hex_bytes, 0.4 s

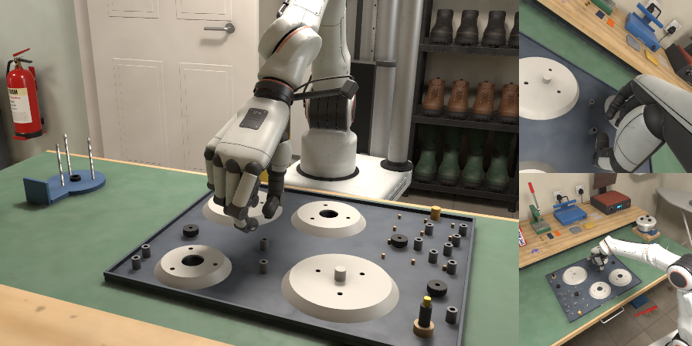R -1 387 767, 0 100 -1, -51 -1 -86, 15, tips 24 41 155, 24 93 156, 9 62 106, -14 57 94, -30 55 85. Base. Camera 1263, 0 36 93, 100 0 0

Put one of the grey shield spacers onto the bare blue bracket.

84E7E2967800800800E33800800800800800800800800800800800800800800800800800800
